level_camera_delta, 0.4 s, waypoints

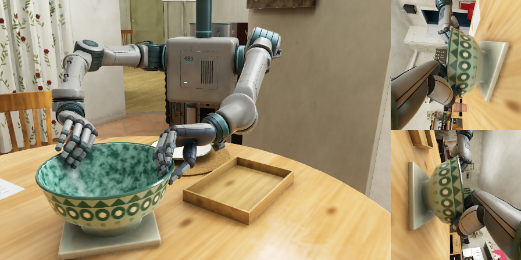R -261 294 673, -17 62 -77, 79 -38 -48, 0, tips 17 42 119, 20 56 121, 5 59 122, -12 62 119, -28 60 108. L -55 296 613, -26 61 -74, 93 36 -4, 0, tips 15 -40 121, 21 -54 120, 5 -53 123, -13 -53 119, -27 -55 107. Camera 1146, 0 31 95, 100 0 0

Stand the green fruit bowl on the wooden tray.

R504489503500500500499t505531480i500485494m500491495r501494498l500500500 L504489503500500500500t506464477i499514494m500516491r501508496l500501500
